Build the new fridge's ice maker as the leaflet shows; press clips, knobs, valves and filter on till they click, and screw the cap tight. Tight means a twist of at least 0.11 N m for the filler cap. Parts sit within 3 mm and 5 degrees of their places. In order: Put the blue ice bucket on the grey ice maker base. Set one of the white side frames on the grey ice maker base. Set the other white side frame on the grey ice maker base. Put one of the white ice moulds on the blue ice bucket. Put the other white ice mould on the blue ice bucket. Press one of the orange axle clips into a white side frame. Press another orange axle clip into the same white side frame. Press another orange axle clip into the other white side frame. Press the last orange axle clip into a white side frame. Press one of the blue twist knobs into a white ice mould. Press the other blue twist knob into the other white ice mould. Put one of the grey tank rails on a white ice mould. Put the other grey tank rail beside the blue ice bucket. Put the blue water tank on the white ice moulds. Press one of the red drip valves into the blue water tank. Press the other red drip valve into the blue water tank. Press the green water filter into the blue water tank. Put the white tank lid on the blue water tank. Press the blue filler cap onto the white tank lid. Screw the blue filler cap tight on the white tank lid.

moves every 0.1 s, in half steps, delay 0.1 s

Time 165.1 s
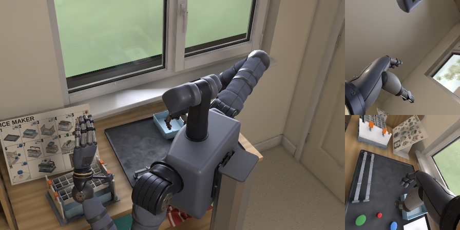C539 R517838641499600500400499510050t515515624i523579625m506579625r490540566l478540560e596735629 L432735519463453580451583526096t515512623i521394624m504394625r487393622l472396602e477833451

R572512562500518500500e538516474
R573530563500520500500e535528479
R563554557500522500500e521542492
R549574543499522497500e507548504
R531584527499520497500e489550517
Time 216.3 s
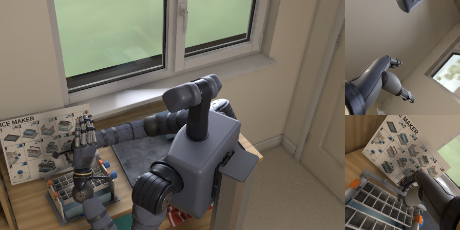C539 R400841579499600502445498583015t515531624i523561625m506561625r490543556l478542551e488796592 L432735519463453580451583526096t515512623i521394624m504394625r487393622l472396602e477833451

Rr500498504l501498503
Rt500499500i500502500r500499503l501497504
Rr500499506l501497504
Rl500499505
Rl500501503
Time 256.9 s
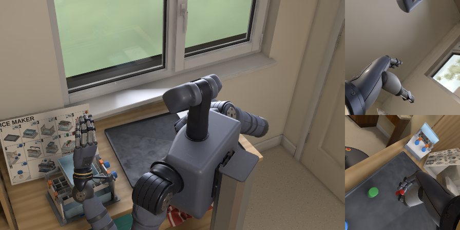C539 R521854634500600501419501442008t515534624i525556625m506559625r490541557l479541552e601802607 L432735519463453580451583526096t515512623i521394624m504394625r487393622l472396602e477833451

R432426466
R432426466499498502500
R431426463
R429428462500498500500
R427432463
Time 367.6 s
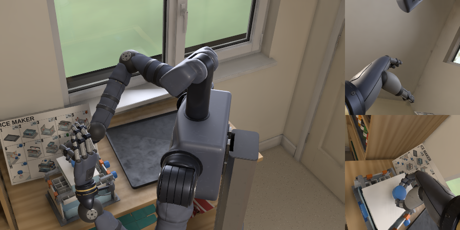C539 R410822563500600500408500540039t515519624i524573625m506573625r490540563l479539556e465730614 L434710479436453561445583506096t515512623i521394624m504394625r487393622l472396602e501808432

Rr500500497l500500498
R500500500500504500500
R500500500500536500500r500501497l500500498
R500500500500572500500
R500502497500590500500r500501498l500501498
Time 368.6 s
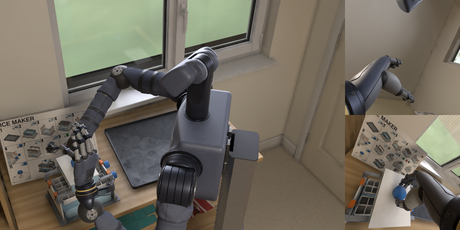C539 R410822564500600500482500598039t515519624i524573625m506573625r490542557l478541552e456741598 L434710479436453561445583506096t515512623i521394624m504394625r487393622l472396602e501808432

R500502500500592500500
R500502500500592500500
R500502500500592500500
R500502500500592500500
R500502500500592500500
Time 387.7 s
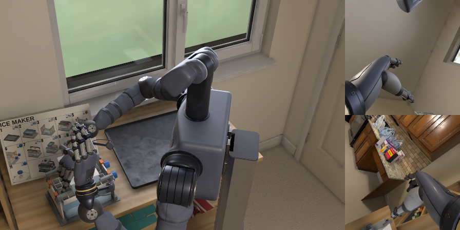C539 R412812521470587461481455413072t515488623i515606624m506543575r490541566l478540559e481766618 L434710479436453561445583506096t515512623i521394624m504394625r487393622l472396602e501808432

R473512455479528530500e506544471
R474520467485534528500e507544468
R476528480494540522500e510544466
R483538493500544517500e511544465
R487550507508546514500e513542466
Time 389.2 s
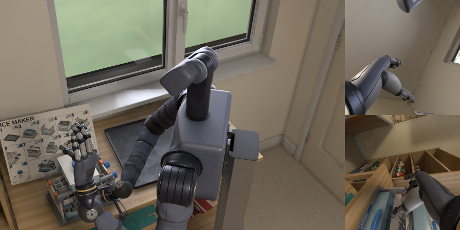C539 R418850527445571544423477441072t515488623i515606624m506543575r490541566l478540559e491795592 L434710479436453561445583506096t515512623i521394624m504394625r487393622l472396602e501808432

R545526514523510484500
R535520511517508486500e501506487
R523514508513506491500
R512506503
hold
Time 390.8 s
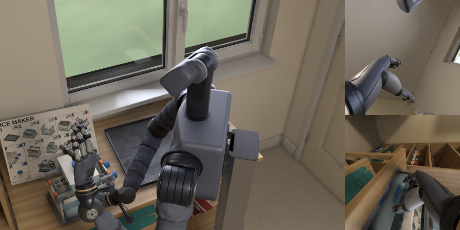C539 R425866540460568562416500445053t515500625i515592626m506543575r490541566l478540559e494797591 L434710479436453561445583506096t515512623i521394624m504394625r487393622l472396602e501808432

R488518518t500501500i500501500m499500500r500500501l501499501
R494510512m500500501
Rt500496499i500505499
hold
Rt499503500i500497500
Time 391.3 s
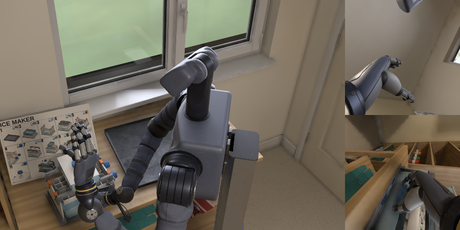C539 R423869544460568562416500445051t516502624i515592625m506543574r490541566l479539560e494797591 L434710479436453561445583506096t515512623i521394624m504394625r487393622l472396602e501808432

Rt500505500i500494500
Rt500506500
Rt500505500i500495500
Rt500505500i500495500
Rt500504500i500495500
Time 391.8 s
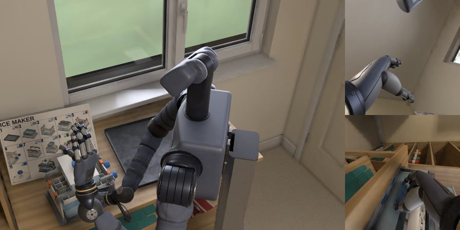C539 R423869544460568562416500445041t515509624i515585625m506543574r490541566l479539560e494797591 L434710479436453561445583506096t515512623i521394624m504394625r487393622l472396602e501808432

Rt500504500i500501500
Rt500504500i500502500
Rt500503500i500495500r500500499
Rt500509499i500487499m500500497r500500497l500500498
Rt500515498i501481498
Rt501517498m500500497r500500497l501500497
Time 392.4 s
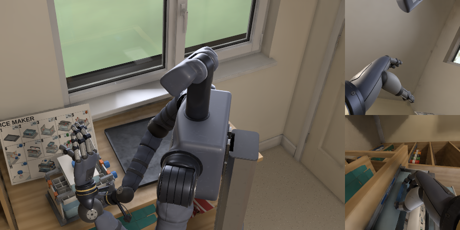C539 R423869544460568562416500445036t515512624i515582625m507543573r490540565l479539559e494797591 L434710479436453561445583506096t515512623i521394624m504394625r487393622l472396602e501808432

R501500502t501519498i502482498m500500497r500500497
Rm500500497r500500497l501501497
R501500504m500500497r500500497
R502500506m500500497r500500497l500500498
Rm500500497l500500498
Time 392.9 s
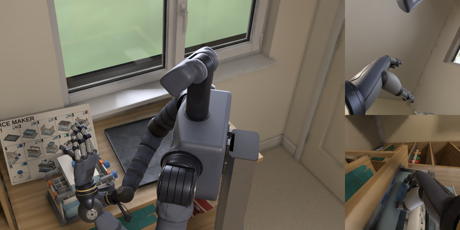C539 R423869544460568562416500445035t515513624i515582625m507543568r490540560l480540555e495797592 L434710479436453561445583506096t515512623i521394624m504394625r487393622l472396602e501808432

Rt501517498m500500497r500501497l500500498
hold
Rt500518498m500501498l500501498
hold
Rm500501498r499501499
Rt501513499i501486499
Rt500504500i500495500m500500501r500501500
Rt500499500i500501500r501499501
Rt500498500i500502500
Rt500497500i500503500
Rt500496500i500504500
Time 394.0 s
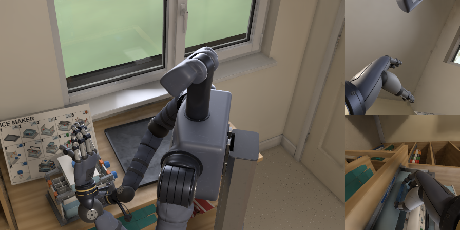C539 R424869544460568562416500445039t516511625i515585625m507545564r491541557l479540551e495797592 L434710479436453561445583506096t515512623i521394624m504394625r487393622l472396602e501808432

Rt499489500i500509500m500499504r499499502l500499502
Rt499488500i500510500m500500506r499499506l500499505
Rt499490499m500500506l500499504
Rt499494499i499500500m500500505
Rt499498499i500497500m500499504r500500502l500500503
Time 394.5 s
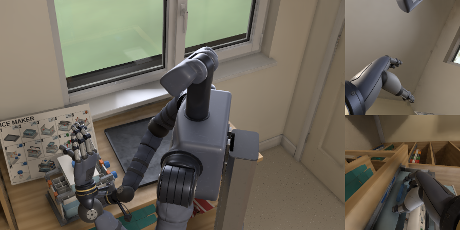C539 R424869545460568562416500445057t515498624i515596625m507544571r490540563l478539556e495797592 L434710479436453561445583506096t515512623i521394624m504394625r487393622l472396602e501808432

Rt500502500i500498500r500500503l501500504
Rt500511501i500492501m499500500r500501501l501500502
Rt501519501i501485501m500500497r500501498l500501498
Rt501519500i501483500r500500497l501500497
Rt499495499i500506499m500500502r500500502l500500502
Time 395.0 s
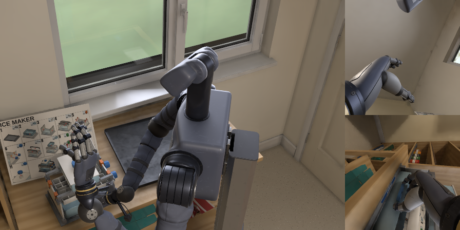C539 R424869544460568562416500445039t516510625i516584626m506543572r490541564l479540557e495797592 L434710479436453561445583506096t515512623i521394624m504394625r487393622l472396602e501808432

Rt498487499i499511499r500500502l500500502
Rt498486499i499512499r500500502l500500502
Rt499491499i500504499r500500501l500500501
Ri500499500
Rt500502500
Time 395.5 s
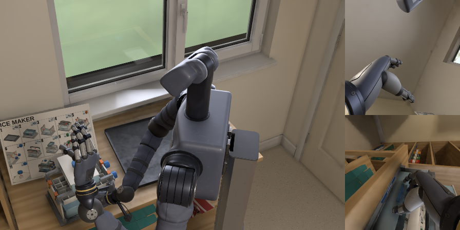C539 R424869545460568562416500445057t515497624i515594625m506543574r490540566l479539559e495797592 L434710479436453561445583506096t515512623i521394624m504394625r487393622l472396602e501808432

R500498497t500504501
R509486486t500504501
R517472473e495500496
R522460459
R521456450501502502500
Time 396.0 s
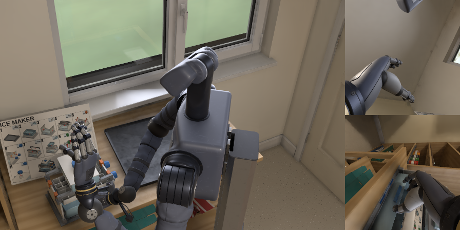C539 R426865541460568562416500445052t515501625i515593625m506543574r490540566l478539560e495797592 L434710479436453561445583506096t515512623i521394624m504394625r487393622l472396602e501808432

R521462453
R516470464
R509482481
hold
hold
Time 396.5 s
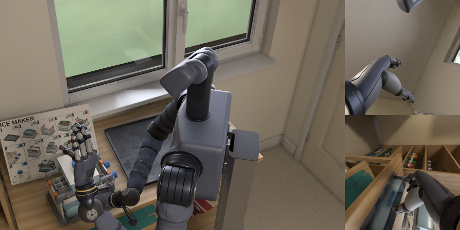C539 R430857531460567562416500446052t515501625i515593625m506543574r490540566l478539560e494799588 L434710479436453561445583506096t515512623i521394624m504394625r487393622l472396602e501808432

hold
hold
hold
R510472493492500496500t500491500i500509500
R519442486482500488500t500487498i500513498e497488527
R526420481476500483500t501489498e493482535
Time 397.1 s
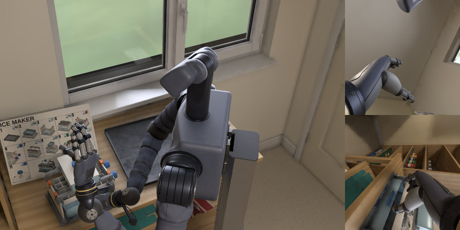C539 R431855531461569561416500446056t514498625i515596626m506543574r490540566l478539560e494798589 L434710479436453561445583506096t515512623i521394624m504394625r487393622l472396602e501808432

R528410480472498481500e495482531
R526422481474498484500e498488524
R519442486481500487500e496492515
R509468491
R502490499498500497500
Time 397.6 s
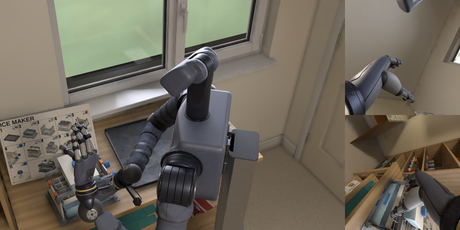C539 R438835525472586542416500445070t515488623i515602625m506543574r490540566l478539560e493795596 L434710479436453561445583506096t515512623i521394624m504394625r487393622l472396602e501808432

hold
R500500500
hold
hold
hold
R491528509506500505500t500508501i500496500
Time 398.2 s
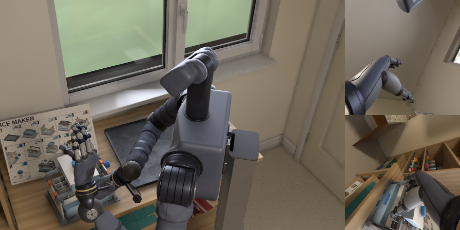C539 R438834525473587542416500445070t515487623i515602625m506543574r490540566l478539560e493794596 L434710479436453561445583506096t515512623i521394624m504394625r487393622l472396602e501808432

R482556520515500511500t500512501i500496500
R475576530522502514500t499508501i500497500
R471586535524500517500t499506500i500502499e504508485
R471588535524500517500e502508482
R471580535523500515500t500501500i500506498
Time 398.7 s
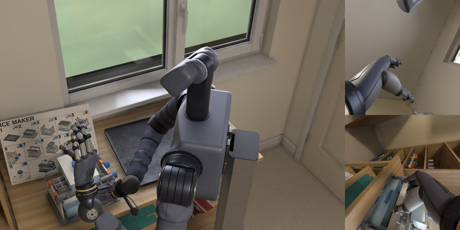C539 R432851533464575556416500446054t515499624i515593627m506543574r490540566l478539560e495796594 L434710479436453561445583506096t515512623i521394624m504394625r487393622l472396602e501808432

R476566535t501505501i500502500m500500499r500500499l500500499
R477550534t500501500i500505498m501500500r499500500l501500500
R481536531501500502500i500503498m501500500r500500501
R484528526i500500499m500500501r500500501
R488522521i500496500m499500500
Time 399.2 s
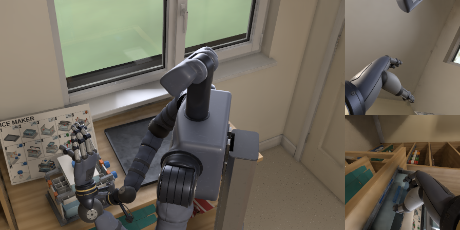C539 R425866542460567562416500446053t515502624i515597625m507543574r490540566l479539560e495798591 L434710479436453561445583506096t515512623i521394624m504394625r487393622l472396602e501808432

R488518518t500504501r500500499
R493510510t500511500i500490501m500500497r500500497l500500498
Rt500502500i500499500m501500500r500500499l499500500
Rt500496499m500500501r500500501l500500501
Rt500501500i500500499l500500501
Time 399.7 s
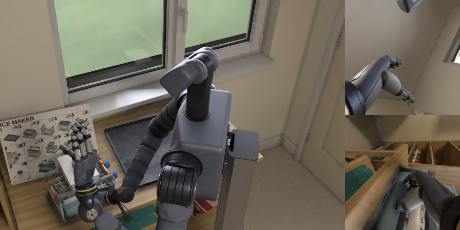C539 R423869545460567562416500446045t515507625i515590626m507543573r490540565l478539559e495797592 L434710479436453561445583506096t515512623i521394624m504394625r487393622l472396602e501808432

hold
Ri500497500
Rt499504500i500495500
Rt499503500i500495500
Rt499503500i500496500
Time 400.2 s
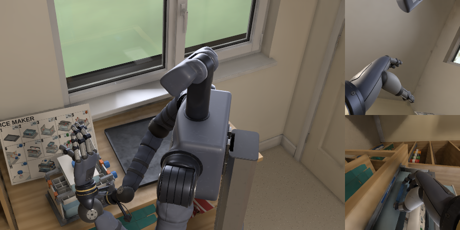C539 R423869545460567562416500446041t516509625i515586626m506543574r490540566l478539560e495797592 L434710479436453561445583506096t515512623i521394624m504394625r487393622l472396602e501808432

Rt499503500i499500500
hold
Rt499503500
hold
Rt500503500i501500500
Ri501496500r500500499
Rt500509499i501489500m500500497r500500497l501500498
R500500500t500516498i501483499
R500500497t500516498i501483499m500500497r500500497l501500497
Rt500518497i501482498m500500497r500500497
R500500497m500500497r500500497l501500498
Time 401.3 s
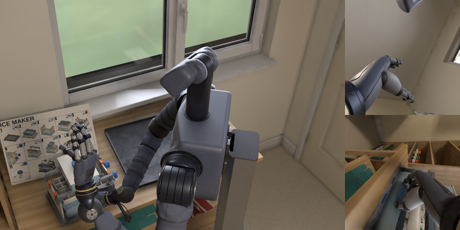C539 R423869544460567562416500446035t516513625i515583626m506544571r490540563l479539557e495798592 L434710479436453561445583506096t515512623i521394624m504394625r487393622l472396602e501808432

R502500496m500500497r500500497l500500498
Rm500500497r500500497l500500498
Rt500513499i501486499
Rt500504500i500495500m500500501r500500501l501500500
Rt500499500i500501500l500500502
Rt500498500i500502500
Rt500497500i500503500l500500501
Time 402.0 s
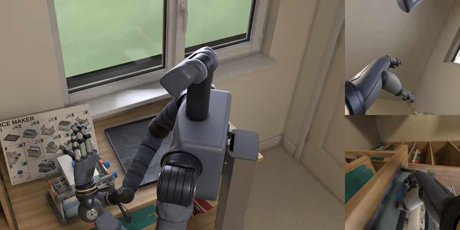C539 R424869544460567562416500446037t515512624i515584626m506544568r490540561l479539555e495798591 L434710479436453561445583506096t515512623i521394624m504394625r487393622l472396602e501808432

Rt500496500i500504500
Rt500491500i500508500m500500503r500500502l501500502
Ri500505500m500500504l500500502
Rm500500504r500500502
Rm500500503r500500502l500500502
Rr500500502
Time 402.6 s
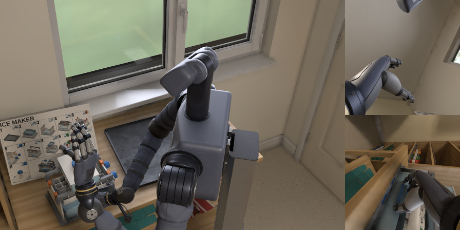C539 R424869544460567562416500446051t515502625i514592626m506544573r490540563l478539558e495798591 L434710479436453561445583506096t515512623i521394624m504394625r487393622l472396602e501808432

Rr500500502
Rl500500501
Rr500500501
hold
R500498497
R508486487
R516472474e496498501
R521460460
R522456452501500502500
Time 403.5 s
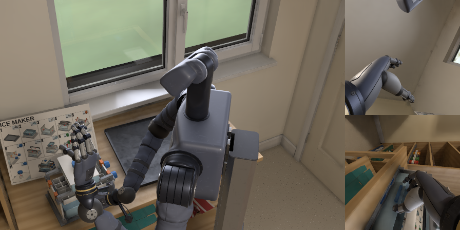C539 R426865540460567562416500446051t515502625i514592626m506543574r490540566l478539560e495798591 L434710479436453561445583506096t515512623i521394624m504394625r487393622l472396602e501808432

R520462456
R517470466501502502500
R509482481
R504494495
hold
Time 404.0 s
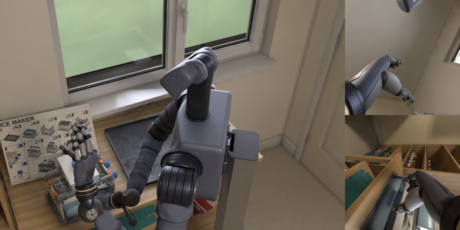C539 R430857531460567563416499446051t515502625i514592626m506543574r490540566l478539560e495799587 L434710479436453561445583506096t515512623i521394624m504394625r487393622l472396602e501808432

hold
hold
hold
R510472493491498494500t500490500i501510500
R519442486482498488500t500486498i501514498
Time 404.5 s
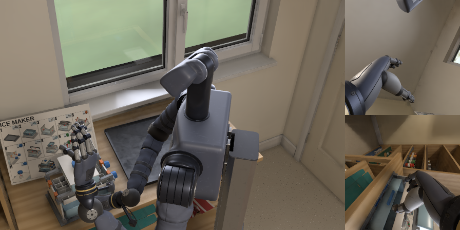C539 R431856531460567562416500446052t515501625i514592626m506543574r490540566l478539560e495799587 L434710479436453561445583506096t515512623i521394624m504394625r487393622l472396602e501808432

R526422481474498484500t500489498e496482535
R529414479472498481500e492482533
R526422484476500483500e495486524
R519442486481500487500
R510468490
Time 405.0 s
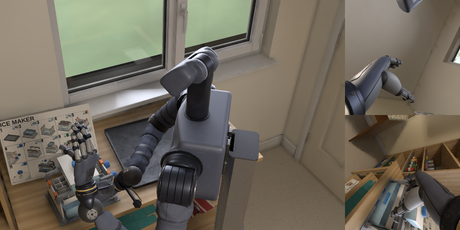C539 R438837526470585544416499445072t515488623i515605624m506543574r490540566l478539560e494795595 L434710479436453561445583506096t515512623i521394624m504394625r487393622l472396602e501808432

R503490498498500497500
hold
hold
hold
hold
